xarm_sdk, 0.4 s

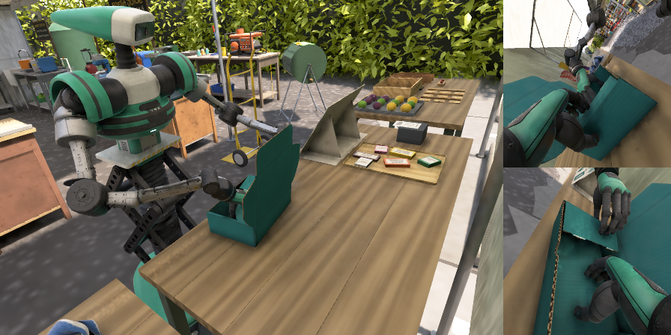R 478 -37 17, 1 0 -100, 46 89 1, 64, tips 13 7 124, 22 84 125, 4 88 125, -13 85 122, -28 89 109. L 503 113 73, 31 -50 -81, 16 87 -47, 50, tips 15 -15 124, 21 -81 125, 4 -80 125, -12 -79 122, -28 -83 110. Base. Camera 945 -679 618, -49 74 -46, 86 51 -9
right.set_servo_cartesian([478.5, -37.4, 16.9, 179.4, 0.6, 152.4])
right.set_gripper_position(567)
right.move_thumb(13.0, 6.9, 123.7)
right.move_index(21.8, 83.9, 124.8)
right.move_middle(3.7, 88.1, 125.1)
right.move_ring(-12.8, 85.4, 121.5)
right.move_little(-27.8, 88.6, 109.4)
left.set_servo_cartesian([502.7, 112.9, 72.6, -149.7, 20.6, -179.0])
left.set_gripper_position(447)
left.move_thumb(14.8, -15.4, 124.4)
left.move_index(21.1, -81.2, 125.1)
left.move_middle(4.0, -80.5, 125.2)
left.move_ring(-12.2, -78.8, 121.5)
left.move_little(-27.6, -83.2, 109.7)
base.move(0.0, 0.0, 0.0)

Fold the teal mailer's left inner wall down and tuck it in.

right.set_servo_cartesian([477.1, -39.2, 6.3, 180.4, 0.2, 152.7])
right.set_gripper_position(436)
right.move_thumb(14.4, 12.8, 124.7)
right.move_index(21.2, 84.9, 125.3)
right.move_middle(4.6, 86.0, 127.1)
right.move_ring(-12.8, 85.6, 121.5)
right.move_little(-28.3, 90.4, 108.5)
left.set_servo_cartesian([506.7, 113.6, 61.3, -166.0, 26.4, -179.1])
left.set_gripper_position(243)
left.move_thumb(15.7, -23.3, 124.0)
left.move_index(21.1, -74.8, 125.1)
left.move_middle(4.1, -78.1, 125.2)
left.move_ring(-12.1, -74.1, 121.5)
left.move_little(-27.6, -76.7, 109.5)
